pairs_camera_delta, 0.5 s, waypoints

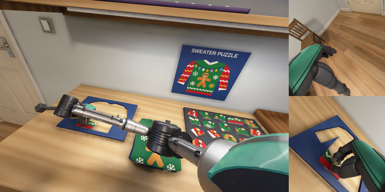R -290 129 587, -8 80 59, -6 -59 80, 6, tips 16 36 125, 24 57 126, 7 57 126, -10 41 62, -21 40 56. L -588 337 2, -8 82 57, 85 35 -40, 96, tips 15 12 123, 21 -106 124, 4 -106 125, -13 -107 122, -28 -104 102. Base. Head -34 27. Camera 495, 8 -83 -56

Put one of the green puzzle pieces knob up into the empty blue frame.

R: position x=-2 y=+2 z=+1 grip=+5 thumb thumb_x=+0 thumb_y=-3 thumb_z=+0 index index_x=+0 index_y=+3 index_z=+0 middle middle_x=+0 middle_y=+3 middle_z=+0 ring ring_x=+0 ring_y=+0 ring_z=+1 little little_x=+0 little_y=+0 little_z=+0 | L: position x=+0 y=+0 z=+0
